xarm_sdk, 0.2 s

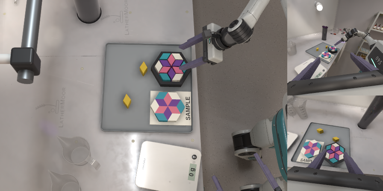R 440 -338 1039, 61 -6 -79, -10 -99 0, 71. L 345 96 1185, 23 -91 -36, -88 -35 33, 128. Camera 635 259 2414, -3 -32 -95, -100 8 0
right.set_servo_cartesian([440.0, -338.3, 1038.6, -179.7, -37.8, -6.1])
right.set_gripper_position(474)
left.set_servo_cartesian([345.0, 95.9, 1184.5, 137.3, -61.0, -29.1])
left.set_gripper_position(850)

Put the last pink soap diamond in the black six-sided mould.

right.set_servo_cartesian([434.9, -338.7, 1038.3, -179.8, -37.5, -6.0])
right.set_gripper_position(738)
left.set_servo_cartesian([345.2, 96.1, 1184.5, 137.3, -61.0, -29.1])
